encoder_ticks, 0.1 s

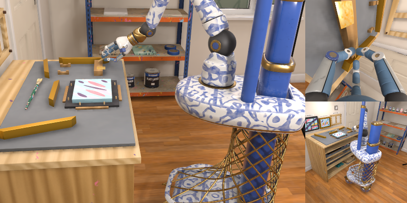R joints 27 32 2 123 -54 -36 54, 606 -125 867, 80 16 -57, 58 -38 72, 17, tips 0 -10 147, 7 4 146, -28 16 147. Torso joints 460. Base. Camera 66 1368 1391, 18 -88 -43, -98 -21 3
2358,2411,2072,3442,1430,1639,2658,17,0,-10,147,7,4,146,-28,16,147,460,0,0,2048

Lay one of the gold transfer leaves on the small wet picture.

2320,2358,2088,3486,1464,1677,2656,16,0,-10,147,6,3,146,-27,16,147,460,0,0,2048
